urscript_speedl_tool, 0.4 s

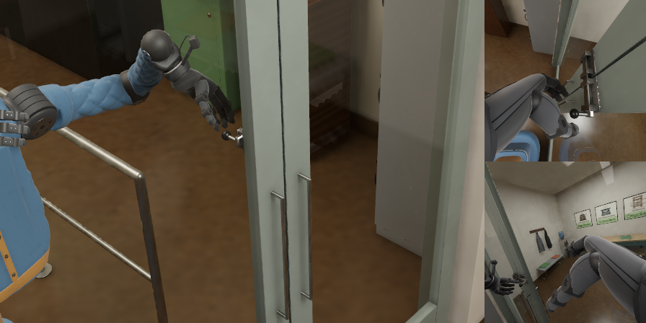R -492 777 1275, 65 51 56, 75 -33 -57, 96, tips 17 -13 122, 29 106 123, 6 107 125, -18 107 121. L -114 986 1589, 37 65 -67, -43 -52 -74, 62, tips 17 -8 123, 27 -86 124, 6 -86 124, -16 -85 121. Camera 2415, -3 57 82, 100 6 0

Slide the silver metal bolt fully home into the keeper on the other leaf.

speedl(in_tool([0.000, -0.001, 0.000, 0.00, 0.00, 0.00]), a=5) # right
rq_move(0) # right
set_thumb([0.000, 0.000, 0.000]) # right
set_index([0.000, 0.000, 0.000]) # right
set_middle([0.000, 0.000, 0.000]) # right
set_ring([0.000, 0.000, 0.000]) # right
speedl(in_tool([0.000, 0.000, -0.134, 0.00, 0.00, 0.00]), a=5) # left
rq_move(89) # left
set_thumb([0.000, 0.000, 0.000]) # left
set_index([0.000, 0.000, 0.000]) # left
set_middle([0.000, 0.000, 0.000]) # left
set_ring([0.000, 0.000, 0.000]) # left
